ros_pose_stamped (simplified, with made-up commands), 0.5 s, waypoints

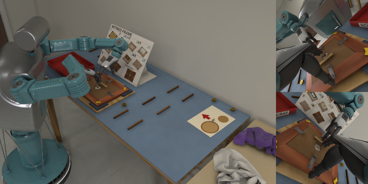R 444 -19 74, -1 -1 -100, 89 46 -1, 96, tips 15 -13 123, 24 105 124, 6 107 125. L 552 59 74, -9 -9 -99, 82 57 -12, 96, tips 15 11 123, 23 -103 125, 7 -105 126. Base. Camera 487 -1375 973, 15 80 -58, 98 -18 0
right_pose: {position: {x: 0.4438, y: -0.0194, z: 0.0735}, orientation: {x: 0.522, y: 0.853, z: -0.006, w: 0.000}}
right_gripper: {position: 0.0960}
right_thumb: {thumb_x: 0.0155, thumb_y: -0.0126, thumb_z: 0.1228}
right_index: {index_x: 0.0238, index_y: 0.1054, index_z: 0.1241}
right_middle: {middle_x: 0.0060, middle_y: 0.1070, middle_z: 0.1250}
left_pose: {position: {x: 0.5517, y: 0.0586, z: 0.0739}, orientation: {x: -0.462, y: -0.885, z: 0.060, w: 0.018}}
left_gripper: {position: 0.0960}
left_thumb: {thumb_x: 0.0150, thumb_y: 0.0111, thumb_z: 0.1233}
left_index: {index_x: 0.0234, index_y: -0.1031, index_z: 0.1252}
left_middle: {middle_x: 0.0072, middle_y: -0.1045, middle_z: 0.1256}
base: {forward: 0.0000, left: 0.0000, turn_left: 0.000}

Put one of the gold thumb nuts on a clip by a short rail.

right_pose: {position: {x: 0.4439, y: -0.0166, z: 0.0743}, orientation: {x: 0.514, y: 0.858, z: -0.006, w: 0.001}}
right_thumb: {thumb_x: 0.0155, thumb_y: -0.0127, thumb_z: 0.1228}
right_middle: {middle_x: 0.0078, middle_y: 0.1083, middle_z: 0.1243}
left_pose: {position: {x: 0.5506, y: 0.0557, z: 0.1425}, orientation: {x: -0.061, y: -0.997, z: 0.040, w: -0.003}}
left_gripper: {position: 0.0559}
left_thumb: {thumb_x: 0.0152, thumb_y: -0.0143, thumb_z: 0.1245}
left_index: {index_x: 0.0236, index_y: -0.0818, index_z: 0.1255}
left_middle: {middle_x: 0.0066, middle_y: -0.0823, middle_z: 0.1256}
base: {forward: 0.0000, left: -0.0002, turn_left: 0.000}
